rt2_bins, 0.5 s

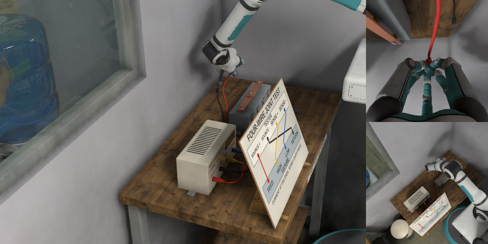R 654 -203 177, 1 -82 -58, 56 -47 68, 0, tips 0 -11 146, 17 2 145, 3 0 140, -5 8 144, -8 -3 144. Base. Camera -12 1611 1069, 38 -77 -51, -91 -42 -5

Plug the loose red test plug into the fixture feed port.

0 119 164 132 120 140 191 255 128 128 128 128 128 128 128 128 128 128 128 128 128 128 128 128 128 128
